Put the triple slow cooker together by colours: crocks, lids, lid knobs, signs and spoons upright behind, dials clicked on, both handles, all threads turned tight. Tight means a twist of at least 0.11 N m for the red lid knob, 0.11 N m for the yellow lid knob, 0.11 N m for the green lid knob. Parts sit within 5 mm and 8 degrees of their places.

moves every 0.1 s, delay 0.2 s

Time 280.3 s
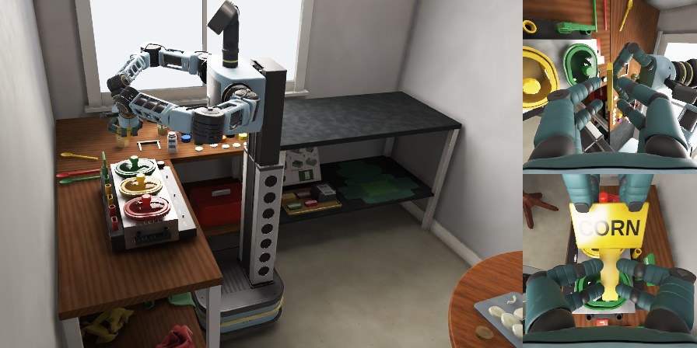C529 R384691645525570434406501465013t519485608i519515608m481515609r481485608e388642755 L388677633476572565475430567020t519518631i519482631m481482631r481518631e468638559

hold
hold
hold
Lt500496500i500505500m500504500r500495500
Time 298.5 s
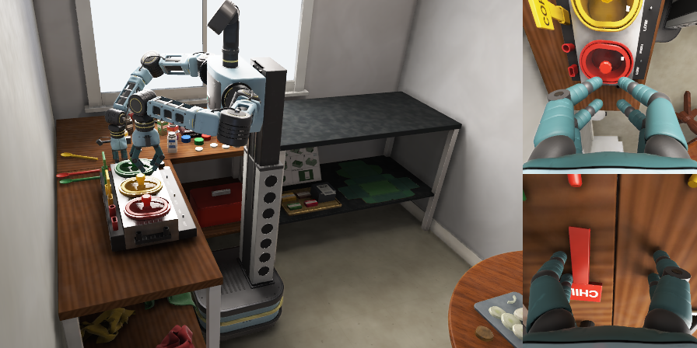C529 R357753703500600500463500593112t519434631i519566631m481566631r481434631e390654758 L417686581500600500593500537020t518518631i519482631m481482631r481518631e488636554

hold
hold
R501492500
R502483499
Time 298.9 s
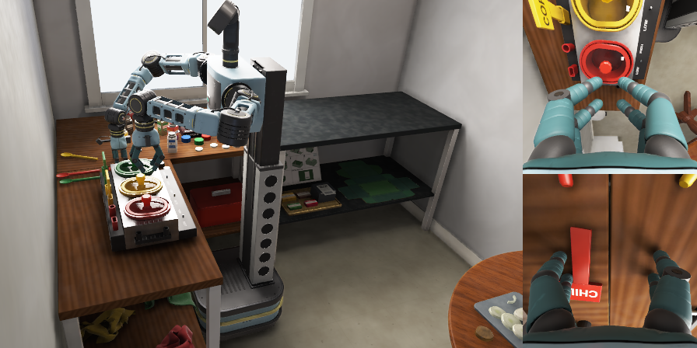C529 R356753704500600500463500593112t519434631i519566631m481566631r481434631e390654758 L417686581500600500593500537020t518518631i519482631m481482631r481518631e488636554

R502471496
R504464492
R507465482e497484496
R509473473e494488488
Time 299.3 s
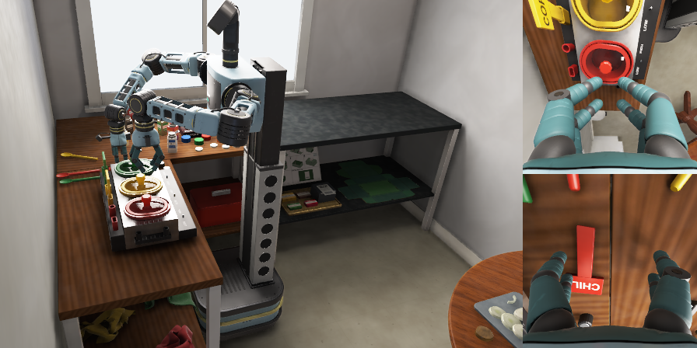C529 R357747704500600500463500593112t519434631i519566631m481566631r481434631e390652759 L417686582500600500593500537020t518518631i519482631m481482631r481518631e488636554

R509483471e492491483
R508491476
R506496485
hold
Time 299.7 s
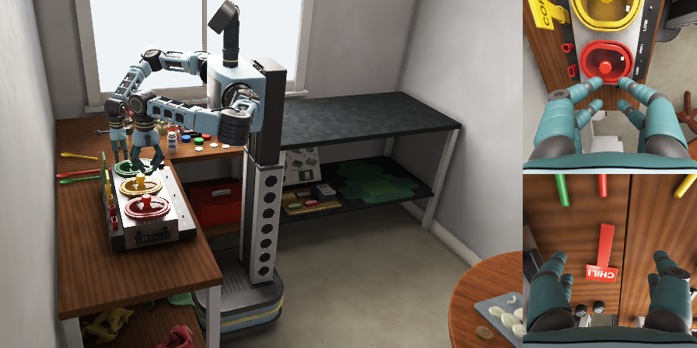C529 R360738695500600500463500593112t519434631i519566631m481566631r481434631e389647756 L417687581500600500593500537020t518518631i519482631m481482631r481518631e488636554

hold
hold
hold
hold
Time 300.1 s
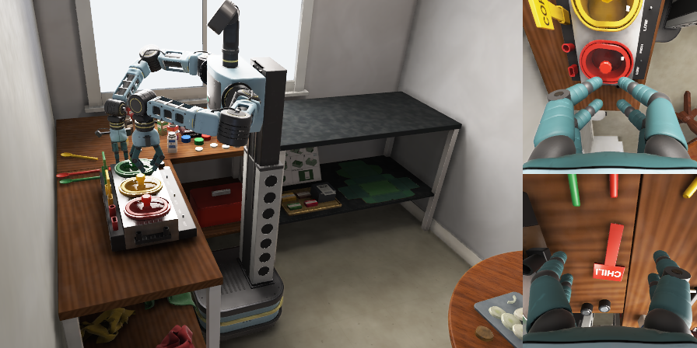C529 R360738693500600500463500593112t519434631i519566631m481566631r481434631e388647755 L417686581500600500593500537020t518518631i519482631m481482631r481518631e488636554

Rt500512500i500488500m500488500r500512500
Rt500513500
Rt500512500i500488500m500488500r500511500
Rt500511500i500489500m500489500r500510500
Rt500512496i500489500m500489500r500511500
Rt500512493i500489496m500489496r500511497
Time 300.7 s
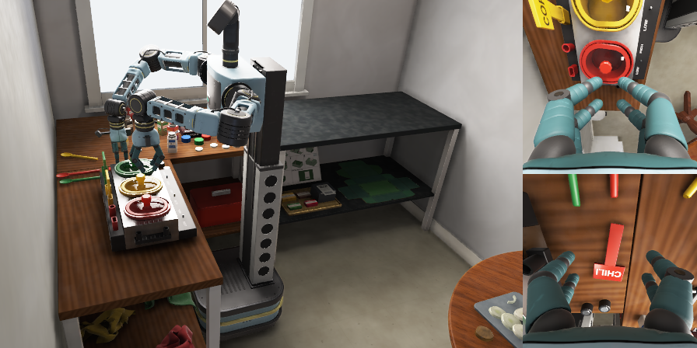C529 R360738693500600500463500593091t519447631i519554631m481554631r481446631e388647755 L417686581500600500593500537020t518518631i519482631m481482631r481518631e488636554

Rt500515485i500489490m500489490r500510491
Rt500515484i500485485m500486485r500513485
Rt500512487i500485484m500485484r500515483
Rt500508491i500488487m500488487r500513486
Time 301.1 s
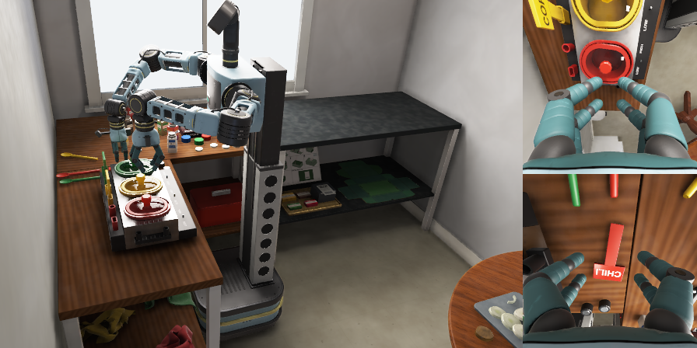C529 R360738693500600500463500593065t519461624i519543628m481543628r481457629e388647755 L417686581500600500593500537020t518518631i519482631m481482631r481518631e488636554

Rt500503497i500491491m500491491r500509490
Rt500502498i500497496m500497496r500503496
Ri500498497m500498497r500502497
Rt500502499i500498500m500498500r500502500
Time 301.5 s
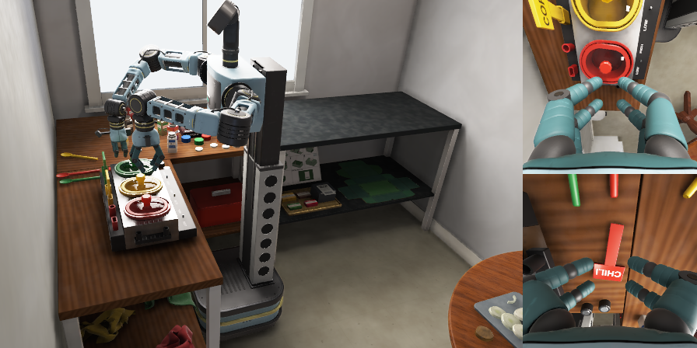C529 R360738693500600500463500593036t519474610i519527612m481527612r481473611e388647755 L417686581500600500593500537020t518518631i519482631m481482631r481518631e488636554

Rt500505497i500492497m500492497r500508497
Rt500502498i500496498m500496498r500504498
Rt500499500i500501499m500501499r500499499
hold
hold
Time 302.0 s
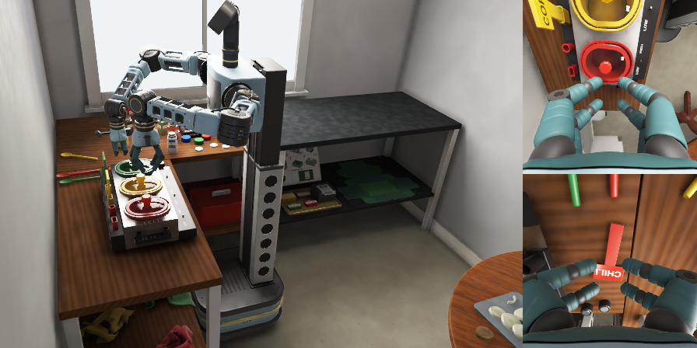C529 R360738693500600500463500593028t519477608i519522609m481522609r481478609e388647755 L417686581500600500593500537020t518518631i519482631m481482631r481518631e488636554

hold
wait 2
R501506501500502500500
R501514502500505500500
R501525503500508500500
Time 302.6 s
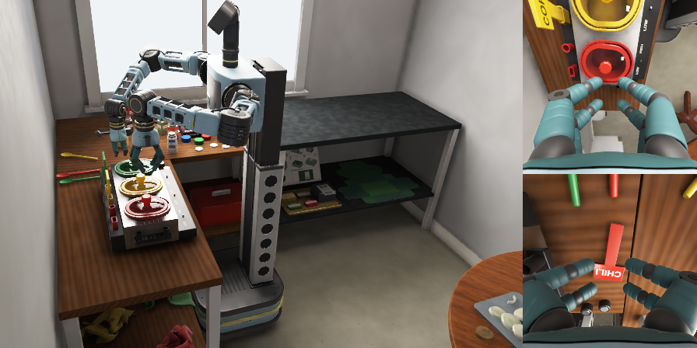C529 R360738693500600500463500593033t519475609i519525609m481525609r481475609e388647755 L417686581500600500593500537020t518518631i519482631m481482631r481518631e488636554

R501533504500509500500
R501536504500510500500
R502536504500509500500
R502530503500507501500
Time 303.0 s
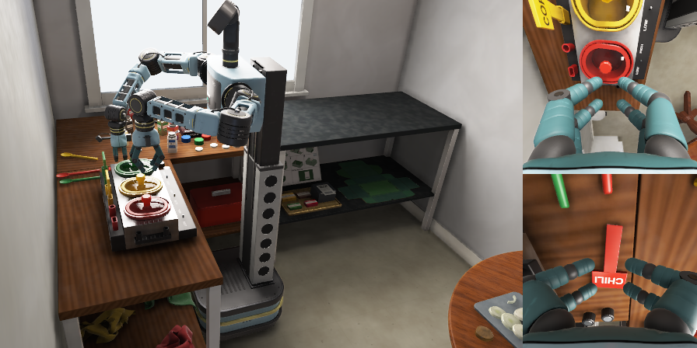C529 R360746694500600500470500596033t519475609i519525609m481525609r481475609e388650754 L417686581500600500593500537020t518518631i519482631m481482631r481518631e488636554

R502524502500505501500
R501518501
R501513501
R501508501
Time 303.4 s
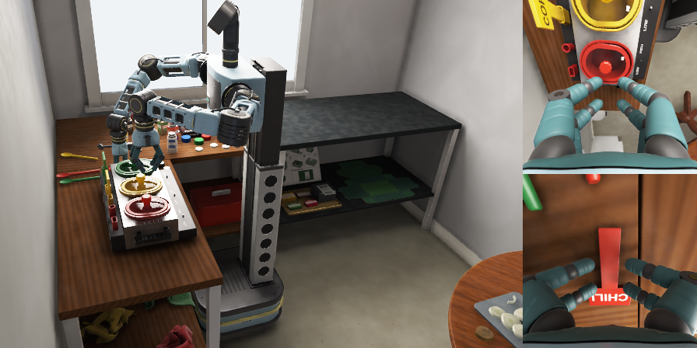C529 R360757695500600501478500598033t519475609i519525609m481525609r481475609e388656750 L417686581500600500593500537020t518518631i519482631m481482631r481518631e488636554

R501504501
hold
Rt500499501
Rr500499501
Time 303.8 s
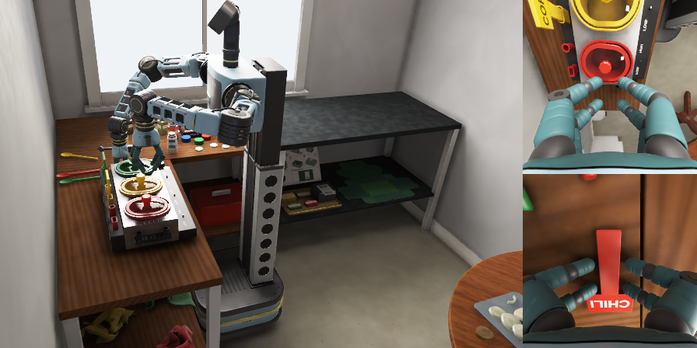C529 R360758695500600500479500598033t519476609i519525609m481525609r481475609e388657750 L417686581500600500593500537020t518518631i519482631m481482631r481518631e488636554

hold
R501501501t500505500i500495500m500495500r500505500
R501498501
R501496501i500495500m500495500r500505500
Rt500505500i500495500m500495500r500505500 L501499501
Rt500505500i500495500m500495500r500505500
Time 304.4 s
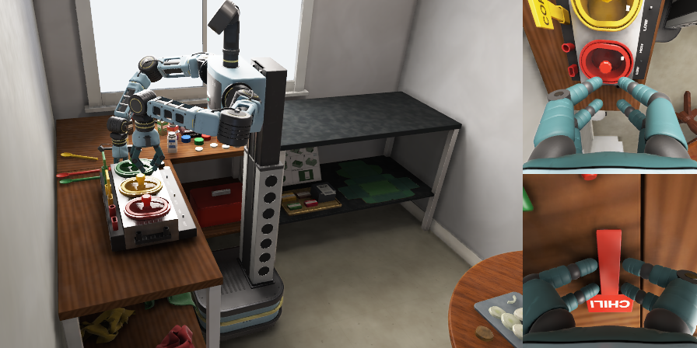C529 R360758695500600500479500598024t519480609i519521609m481521609r481479609e388657750 L416687581500600500593500537020t518518631i519482631m481482631r481518631e488636554

Rt500505500i500495500m500495500r500505500
Rt500505500i500495500m500495500r500505500
Rt500499500i500501500m500495500r500505500
Rt500501499i500498499m500499499r500501499
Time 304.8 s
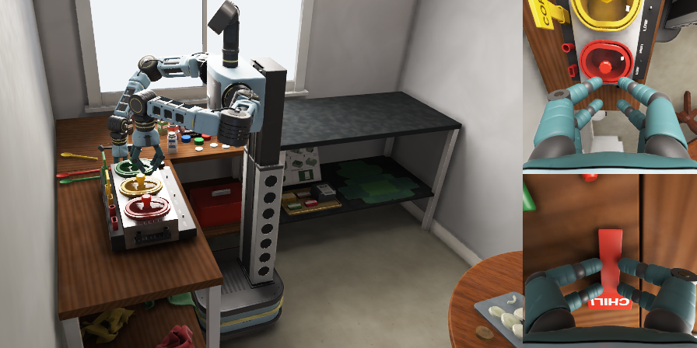C529 R361757695500600500479500598016t519485609i519517609m481516609r481484609e388657750 L417686581500600500593500537020t518518631i519482631m481482631r481518631e488636554

Rt500502498i500496497m500497497r500502497
hold
Rr500503498
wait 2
R501493500 L498496506501496498500
R501485500 L494493513502491496500
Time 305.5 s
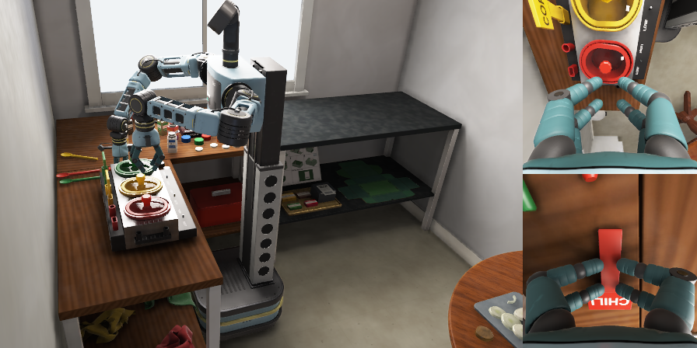C529 R360757695500600500479500598013t519486608i519515608m481515608r481485608e388657750 L417686581500600500593500537020t518518631i519482631m481482631r481518631e488636554

R500472500500500499500 L488489522504483492500
R500462501500502498500 L484486529506475489500
R500450501500507496500 L482483534509467486500
R500441501501513493500e502475510 L481482536512462485500
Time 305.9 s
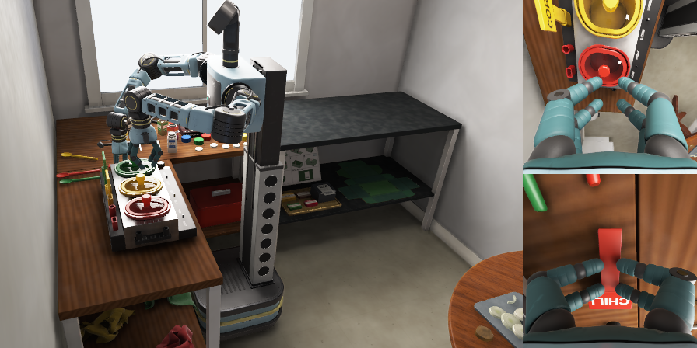C529 R361750695500600500479500598013t519486608i519515608m481515608r481485608e388653753 L413684587507600505586492551020t518518631i519482631m481482631r481518631e481634556

R500434500501519489500e502473508 L482483535515458485500e476495510
R500430500500524486500e502475506 L483484533517457486500e478496510
R501428499499528484500e503478506 L483484532519457488500e490499505
R501428498498530483500e504480506 L484484532520457490500
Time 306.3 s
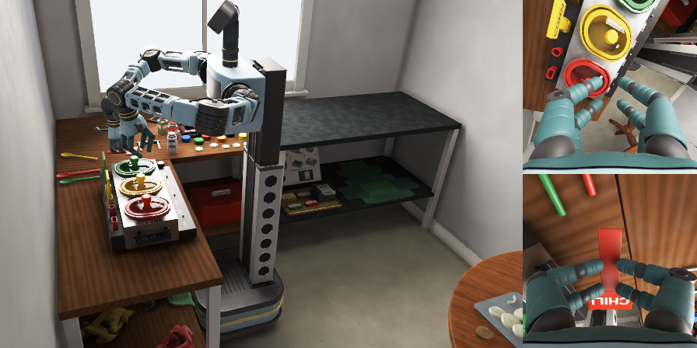C529 R360731695510600500497500600013t519486608i519515608m481515608r481485608e389645757 L407678598516595525553470579020t518518631i519482631m481482631r481518631e470631559

R504429492496533482500e504482505 L484484533521456493500
R507431485494534481500 L484483533522456495500
R512438473492535481500 L483482535522457498500
R517447462490536481500 L483482537521459501500
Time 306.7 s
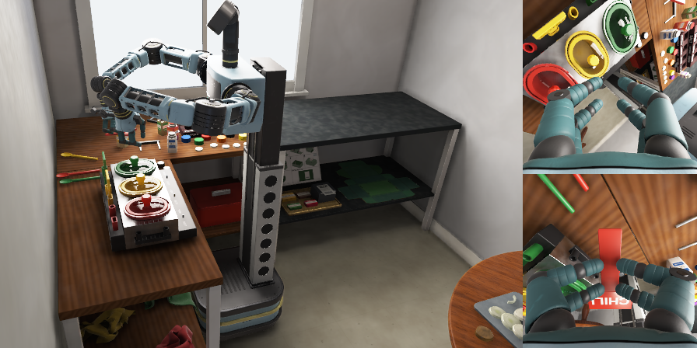C529 R361711693524597492527501596013t519486608i519515608m481515608r481485608e390640759 L401674608508587549514451586020t518518631i519482631m481482631r481518631e470632560

R521460451489536483500 L483488539518467503500
R525472444487535484500 L485495538513475503500
R527484440486534486500e499502499 L488502532508485502500
R528492438485532487500e499503499 L492506524
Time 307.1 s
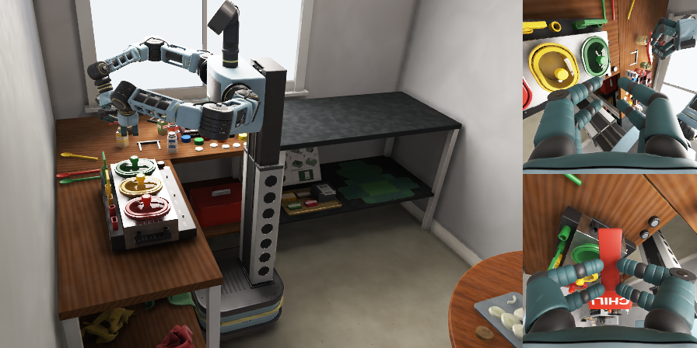C529 R367694681536589471562500578013t519486608i519515608m481515608r481485608e391637760 L394669619483575564480433572020t518518631i519482631m481482631r481518631e475634557

R528496439486529490500 L496506514
R527498441487526492500
R525499448489521494500
R522499455491516496500
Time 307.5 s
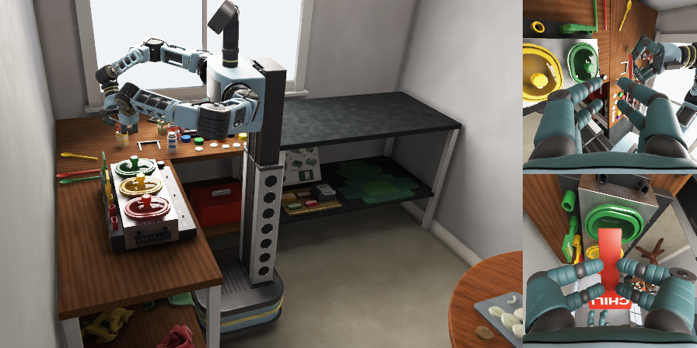C529 R377691659532578445587500550013t519486608i519515608m481515608r481485608e390637759 L390670627476571566474430566020t518518631i519482631m481482631r481518631e473634558

R517500466493511497500
R512500476495508499500
R507500486
hold
